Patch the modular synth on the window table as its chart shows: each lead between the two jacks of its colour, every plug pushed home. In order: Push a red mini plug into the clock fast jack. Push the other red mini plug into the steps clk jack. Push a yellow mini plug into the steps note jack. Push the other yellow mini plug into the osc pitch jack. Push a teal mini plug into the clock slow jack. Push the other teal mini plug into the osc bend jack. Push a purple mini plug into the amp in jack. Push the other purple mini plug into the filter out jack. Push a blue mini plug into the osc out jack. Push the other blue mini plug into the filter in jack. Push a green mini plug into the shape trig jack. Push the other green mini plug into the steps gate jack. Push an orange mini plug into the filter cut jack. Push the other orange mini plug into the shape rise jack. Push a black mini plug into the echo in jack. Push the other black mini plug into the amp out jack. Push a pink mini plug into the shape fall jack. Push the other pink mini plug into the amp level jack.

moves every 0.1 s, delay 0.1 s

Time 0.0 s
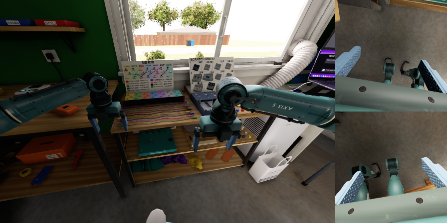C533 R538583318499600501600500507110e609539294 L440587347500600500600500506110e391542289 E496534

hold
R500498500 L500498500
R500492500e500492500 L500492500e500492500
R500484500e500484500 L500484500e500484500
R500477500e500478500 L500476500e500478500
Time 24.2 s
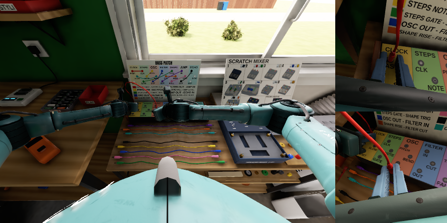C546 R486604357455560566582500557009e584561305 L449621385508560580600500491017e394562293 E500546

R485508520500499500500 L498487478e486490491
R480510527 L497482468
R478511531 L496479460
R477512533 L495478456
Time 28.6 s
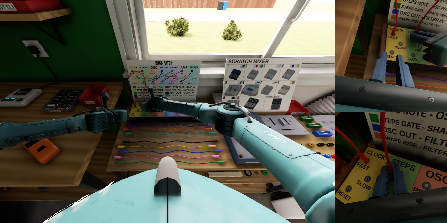C546 R464622386454560565582500557009e547567307 L446606356508560580600500491017e378554277 E500546

R501499500500500500508
hold
R500501500
L500500500500500500504
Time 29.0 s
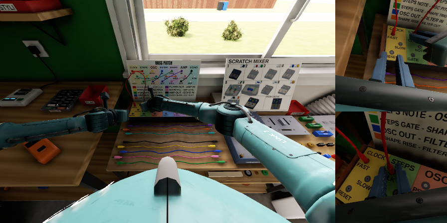C546 R464622386454560565582500557017e548567308 L446606356508560580600500491017e378554278 E500546

R501499497 L500501498498501502500
R504496494e509496503 L500502496496503504500
R509492489500500499500 L500504493494506506500
R513488482499499498500 L500505490492509509500
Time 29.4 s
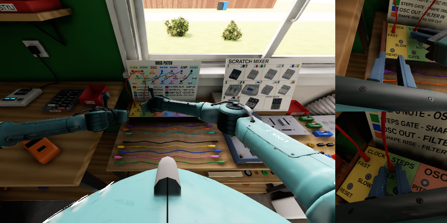C546 R465621384454560565582500557017e549566308 L446607355508563577599503488021e378554278 E500546

R518484474498498496500 L500506488490510511500
R523482468497497493500 L500506487489510512500
R526482463495496491500 L499507487489511512500
R527482461495495490500e534474503 L499507487488511511500
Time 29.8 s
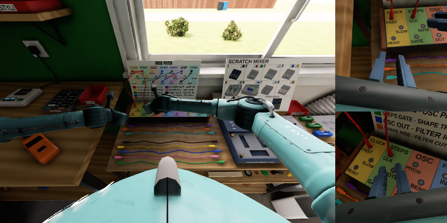C546 R473614373457565562580496560017e563562309 L446610350507574567595516473021e377550279 E500546

R528484461494494490500 L499506487488510511500
R530486463494494489504 L499506487489511512500e504488509
R532492468493494488500 L498506487489511512500e506489510
R533499474492493486500 L498506487489510512500
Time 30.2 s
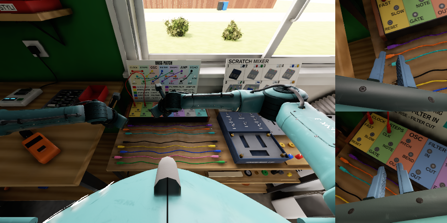C546 R485607357463576554574489566021e576552310 L445612345503585553585526454021e379546281 E500546

R534505479492492485500 L498506486488510512500
R535508481492492484500 L498506487489511512500
R536509482491492484500 L498506487489511512500
R536509482491492484500 L498505487489511511500
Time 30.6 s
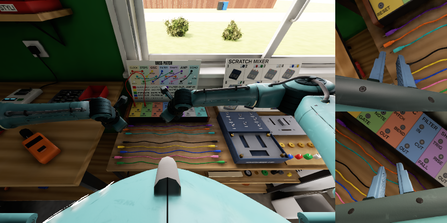C546 R499610348475588541563483575021e584545308 L444615339495592540572531438021e381544285 E500546

R537509483491492484500e509487497 L498505487488511511500
R537509483491492484500e509486497 L497505487489510512500
R536508484492492485500 L498505487489510512500
R536508483492492485500 L498505487489511512500
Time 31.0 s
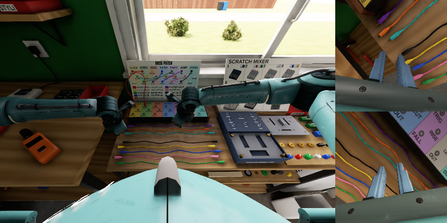C546 R515613341491596528550480584021e588540307 L443617334484595526556531423021e385542290 E500546

R537507483492492484500 L497504487489511512500
R537507483492492484500 L497504487489510512500
R537507484492492484500 L497504487489510512500
R537507483491493484500 L497504487489511512500
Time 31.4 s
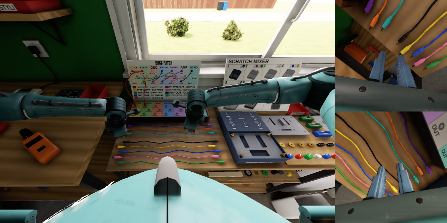C546 R530616334510598517535481592021e592537305 L442619328470594515538526411021e390542295 E500546

R536506483492493484500 L497503488489511512500
R536506483492492484500e502494499 L497504488489511512500e517499513
R537506484492492484500e501494499 L498509490488511512500e520502514
R535506485492492485500e501497500 L498514492489510511500e521505514
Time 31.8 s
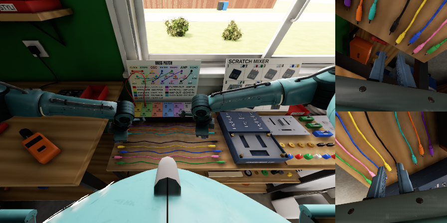C546 R545619327531595508520485597021e594536304 L441620323456590506519516403021e397542300 E500546

R530511487492492485500e497502502 L497519495489510511500
R523515491492493485500 L497522497490510511500
R514520495493493486500 L498520499492508509500
R507523497494494487500 L499514500495505506500
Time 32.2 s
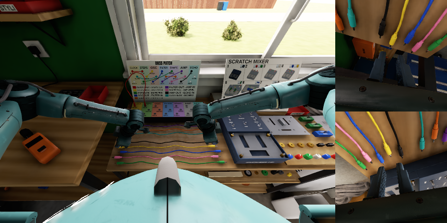C546 R556624322550587501508494600021e592536305 L439629321442582501503503400021e406545306 E500546

R502519499495495490500 L499507500
R501513500497497494500 L500503500499501500500
R500506500499498497500
L500500500500500500500
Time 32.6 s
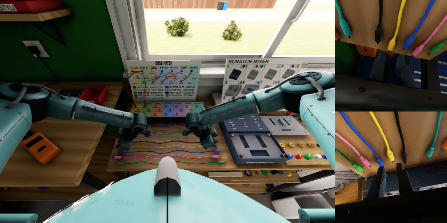C546 R558631322560580500501500600021e584542308 L439631321440580500500500400021e410548307 E500546

R500500500500500500500
hold
R500501501500500500496 L500500500500500500496
R500505502500500500500 L500504501
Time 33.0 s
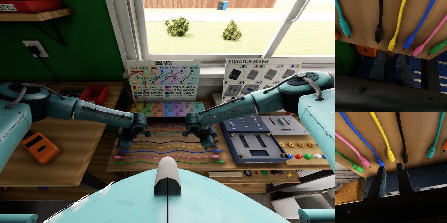C546 R558631322560580500501500600021e584543308 L439631322440580500500500400021e410548307 E500546

R500509503 L500508502500501500500
R500512503 L500511502
R500512502500500501500 L500512502
R500511500 L500511501
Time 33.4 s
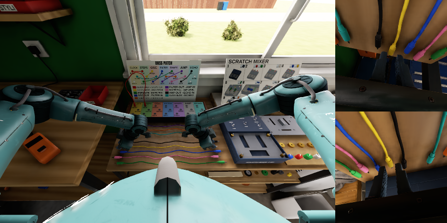C546 R558635323560580500501500600017e583545309 L439635322440580500499500400017e411550307 E500546

R500510500 L500510500
R500507500 L500507499
L500503500
R500503500499500500483 L500503500500500499483
